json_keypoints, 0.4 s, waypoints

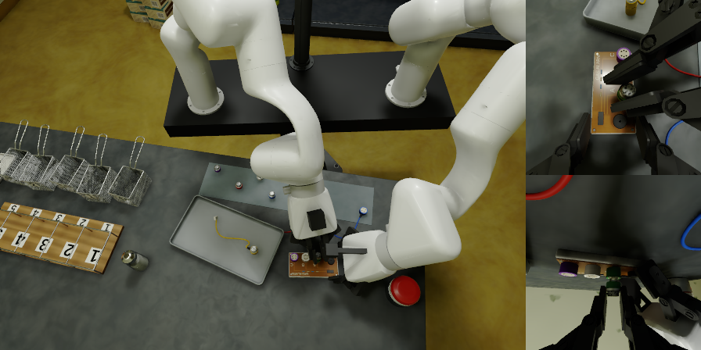R 595 11 64, 69 16 -70, -24 97 -2, 18. L 617 59 27, -1 -57 -82, -100 2 0, 59. Camera 786 -54 801, -47 -8 -88, -2 100 -8
{"right": {"points": [511.9, -7.8, 147.8, 599.8, -6.8, 64.0, 590.7, 29.7, 63.4]}, "left": {"points": [618.6, 127.6, 125.3, 577.4, 59.6, 27.0, 656.6, 58.1, 26.8]}}

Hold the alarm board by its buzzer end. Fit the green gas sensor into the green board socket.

{"right": {"points": [509.3, -9.5, 133.6, 593.1, -1.1, 47.5, 588.2, 18.3, 47.0]}, "left": {"points": [618.2, 127.8, 123.3, 581.9, 59.7, 25.1, 651.4, 58.5, 24.9]}}
